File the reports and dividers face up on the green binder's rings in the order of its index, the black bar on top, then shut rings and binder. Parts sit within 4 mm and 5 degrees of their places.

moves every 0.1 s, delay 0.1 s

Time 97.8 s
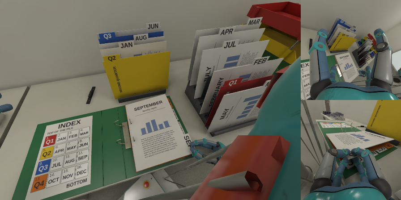C552 R541616281405510529529559575010t500489621i510500623m500512622r489500622e591541245 L423538288552519583510402516126t500573623i573500623m500427623r427500623e396522172 E460552

R516493490502498499500
R511487491504497497500t500502500r500500499
R501478493506495495500t500500501i503500500m500501501r498500500
R490470496508493494500t500499502
R480463499510492492500t500497502i503500500m500502501r497500501e523475473
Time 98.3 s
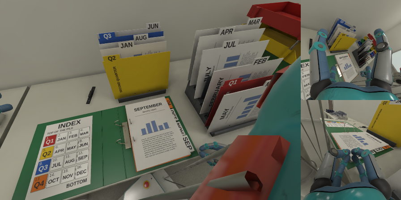C552 R546611277404513524527554579009t500490621i510500623m500512622r489500622e598536238 L423538288552519583510402516126t500573623i573500623m500427623r427500623e396522172 E460552

R475457502511491491500
R473454505512490491500
R474454509512490491500
R475454513511489491500
R476455516511488491500
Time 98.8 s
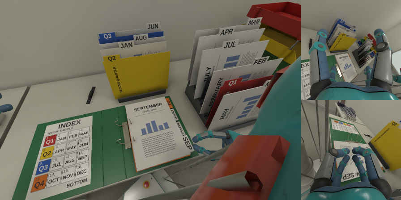C552 R534589278404525512520533592013t500487623i513500623m500514623r487500623e610523229 L423538288552519583510402516126t500573623i573500623m500427623r427500623e396522172 E460552

R478457520511488492500
R479459523510488492500
R480460527510488491500
R483463531509488491500
R485467534509488491500
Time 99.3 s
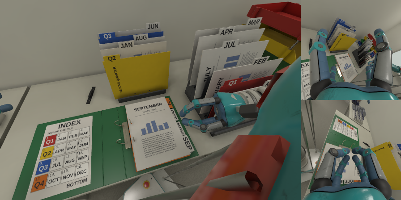C552 R521565291409542496500509600013t500487623i513500623m500514623r487500623e627516259 L423538288552519583510402516126t500573623i573500623m500427623r427500623e396522172 E460552

R486470537510488491500
R488474540509488491500
R490476542509488492500
R492479545509488492500
R493482547510488492500
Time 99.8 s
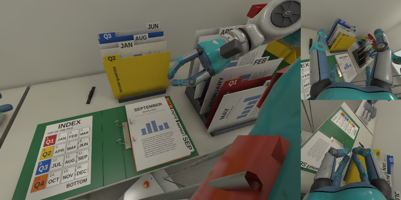C552 R515551312420558486478493597013t500487623i513500623m500514623r487500623e623513292 L423538288552519583510402516126t500573623i573500623m500427623r427500623e396522172 E460552

R494486548510488491500
R495488548510488491500
R497490549510488492500
R499493550510487492500
R500496550510488491500
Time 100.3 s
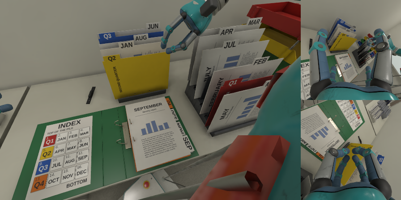C552 R513545339434573481454481587013t500487623i513500623m500514623r487500623e611506316 L423538288552519583510402516126t500573623i573500623m500427623r427500623e396522172 E460552

R501497551510488491500
R502499551510488491500
R503500550510488491500
R505502550511488491500
R507503550510488491500
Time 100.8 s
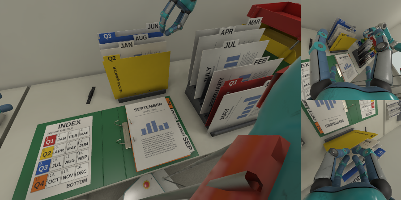C552 R515545364451585483435477572013t500487623i513500623m500514623r487500623e598502328 L423538288552519583510402516126t500573623i573500623m500427623r427500623e396522172 E460552

R508505547509488491500
R508506544509489492500
R506509535508491493500
R504509525506494494500
R502508514504497497500
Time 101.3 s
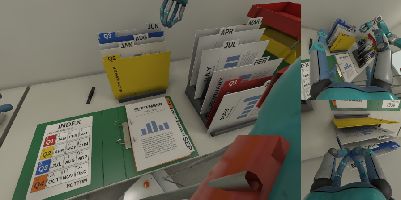C552 R519549390469594489417479552013t500487623i513500623m500514623r487500623e579497338 L423538288552519583510402516126t500573623i573500623m500427623r427500623e396522172 E460552

R501506506502499499500
hold
R500500500
hold
hold
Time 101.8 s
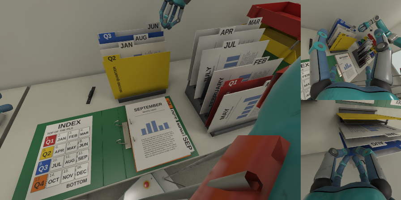C552 R519552393471595491416479549013t500487623i513500623m500514623r487500623e577497339 L423538288552519583510402516126t500573623i573500623m500427623r427500623e396522172 E460552

R500502499
R499506499
R496512498
R494516498
R494518498
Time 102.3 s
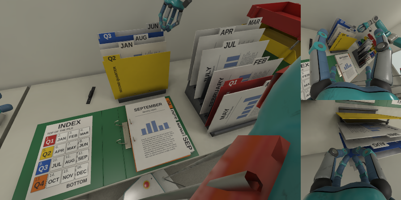C552 R518556393471595491416479549013t500487623i513500623m500514623r487500623e574499338 L423538288552519583510402516126t500573623i573500623m500427623r427500623e396522172 E460552

R496516497
R498513497
R498510497
R499506498
R500504499
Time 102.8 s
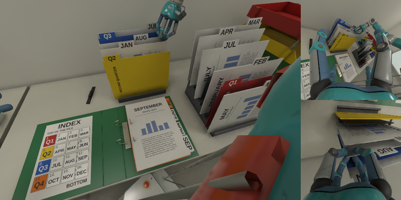C552 R516564392471595491416479549013t500487623i513500623m500514623r487500623e572503337 L423538288552519583510402516126t500573623i573500623m500427623r427500623e396522172 E460552

hold
hold
Rt500504500i496500500m500497500r503500500
Rt500505500i495500500m500496500r504500500
Ri495500500m500496500
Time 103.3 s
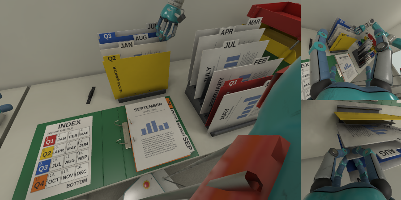C552 R516565392471595491416479549013t500487623i513500623m500514623r487500623e572503337 L423538288552519583510402516126t500573623i573500623m500427623r427500623e396522172 E460552

Rt500503500i494500500r504500500
Rt500499500i494500500m500501500r499500500
Rt500506497i491500496m500491496r508500496
Rt500519488i475500481m500474482r525500482
Rt500528478i464500463m500462466r537500466
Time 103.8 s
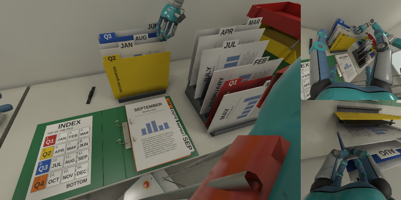C552 R516565392471595491416479549007t500491623i507500624m500511623r490500623e572503337 L423538288552519583510402516126t500573623i573500623m500427623r427500623e396522172 E460552

Rt500529474i462500456m500461460r538500460
R500498500500500500500t500528475m500462461r537500461
Rt500527476i462500458m500463462r537500462
hold
hold
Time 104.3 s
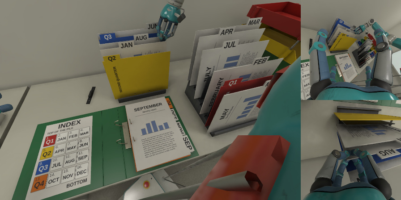C552 R516565392471595490415480549001t500494622i507500623m500508622r492500622e571503337 L423538288552519583510402516126t500573623i573500623m500427623r427500623e396522172 E460552

R500496500
R500493501
R501488501500500501500
R501482501499501503500
R501475501498501506500
R501470502497501507500
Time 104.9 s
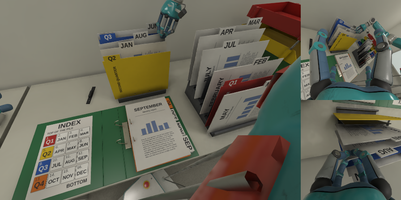C552 R516561392469595489416479550001t500494621i507500623m500508622r492500622e572501338 L423538288552519583510402516126t500573623i573500623m500427623r427500623e396522172 E460552

R500463502496501507500
R499456502497501507500
R499450502499501505500
R500446502501500503500
R500445502502500502500t501526477m501463461
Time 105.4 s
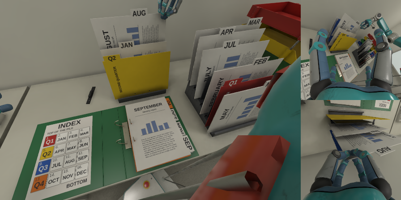C552 R515537393459590486420472552001t500494621i506500623m500508622r492500622e577493340 L423538288552519583510402516126t500573623i573500623m500427623r427500623e396522172 E460552

R500446500503500501500
R501450496502501502500
R502456490501502503500
R505469480498504505500t501526477i462500456m501463461e523491496
R507482470494506507500t501526478i462500458m501463462r536500463e532499490
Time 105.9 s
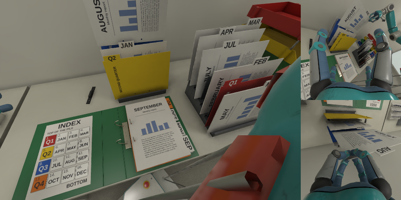C552 R515512391456589490422467553001t500494621i506500623m500508622r492500622e584484341 L423538288552519583510402516126t500573623i573500623m500427623r427500623e396522172 E460552

R510494460491508508500t501526478m501463461e538510483
R511503453489510509500t501526478m501463461e543515477
R512507451488511510500t501526478m502463461
R512508451487511510500t501526478m502463461
R513509451487510510500t501526478m502463461
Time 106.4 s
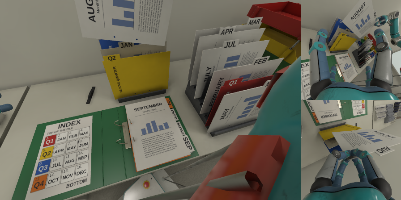C552 R520512368441579484438468571001t500494621i506500623m500508622r492500621e606490328 L423538288552519583510402516126t500573623i573500623m500427623r427500623e396522172 E460552

R513511451487510509500t501526478m502463461
R513512450487511509500t501526478m502463461
R512513451487511509500t501526478m502463461
R512515451488510509500t501526478i462500457m502463461
R511518452488511509500t501526478m502463461
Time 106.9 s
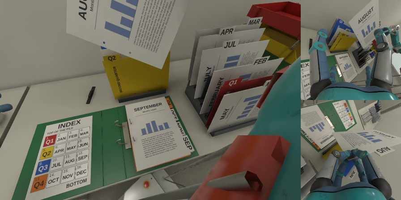C552 R525518343427565480456477587001t500494621i506500623m500508622r492500621e621496311 L423538288552519583510402516126t500573623i573500623m500427623r427500623e396522172 E460552

R509520452487511508500t501526478m502463461
R508522453487511508500t501526478m502463461
R507524453488511509500t501526478i462500456m502463461
R506527455488511509500t501526478m502463461
R504529457488511508500t501526478m502463461
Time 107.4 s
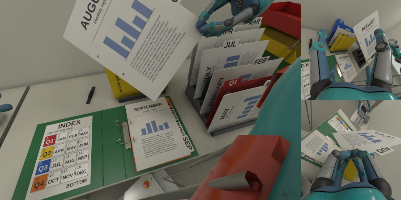C552 R529529317414548484478493597001t500494621i506500623m500508622r492500621e631507280 L423538288552519583510402516126t500573623i573500623m500427623r427500623e396522172 E460552

R503533458488511508500t501526478i462500458m502463461
R502535461488511508500t501526477i462500456m502463460
R502537464488511508500t501526478i462500457m502463461
R502541467487511508500t501526478i462500456m502463460
R502543470487511508500t501526478i462500457m502463461
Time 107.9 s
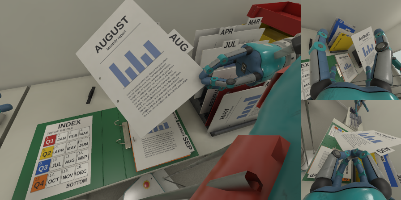C552 R530550294405531495501517599001t500494621i506500623m500508622r492500621e625514240 L423538288552519583510402516126t500573623i573500623m500427623r427500623e396522172 E460552

R503544474487510508500t501526478m502463461
R504546477487510508500t501526478m502463461
R505548481487510507500t501526478i462500456m502463460r536500464
R506549485487510507500t501526478m502463460
R507548490487509507500t501526478m503462461
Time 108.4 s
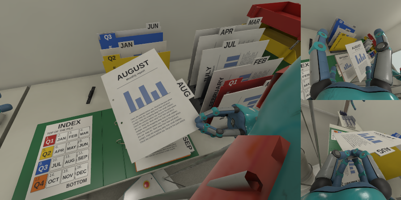C552 R532576282402518508515542589001t500494621i506500623m500508622r492500622e609522226 L423538288552519583511402516126t500573623i573500623m500427623r427500623e396522172 E460552

R507546494489508507500t501526478i462500457m503462460
R507541496491506505500t501526478m503462461
R506533498493504504500t502526478m503462460
R503523499496502502500t502526478m503462460
R501514500t502526478m503462460
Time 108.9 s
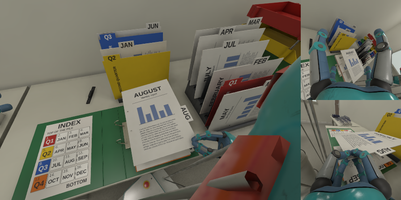C552 R535596280402511517520559578001t500494622i506500623m500508622r493500622e600531230 L423538288552519583511402516126t500573623i573500623m500427623r427500623e396522172 E460552

R501506500t502526477m503462460
R501502500t502526478m503462460
R500500500t502526478m503462460
Rt502526478m503462460
Rt502526478m503462460
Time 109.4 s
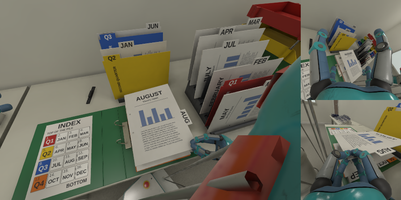C552 R536601280402512517521560577001t500494622i506500623m500508622r493500622e598533233 L423538288552519583511402516126t500573623i573500623m500427623r427500623e396522172 E460552

Rt502526478m503462460
Rt502526478m503462460r535500465
R500499499t502526478m503462460
R500500499t502526478m503462460
R499502499t502526478m503462460
R498502500500499500500t502526478m503462460
R499503500500498500500t502526478m503462460
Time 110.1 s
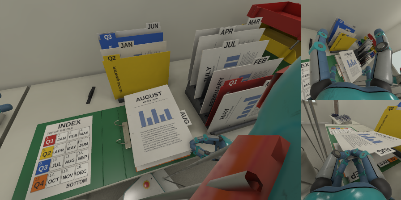C552 R535602280402512517521560577001t500494622i506500623m500508622r492500622e598533233 L423538288552519583510402516126t500573623i573500623m500427623r427500623e396522172 E460552

R500504499t502526478m503462460
R500503499t502526478m503462460
Rt502526478m503462460
Rt502526478m503462460
Rt502526478m503462460
Rt502526478m503462460
Rt502526478m503462460
Rt502526478m503462460
R500499499500500501500t502526478m503462460r535500466
R500500499t502526478m503462460
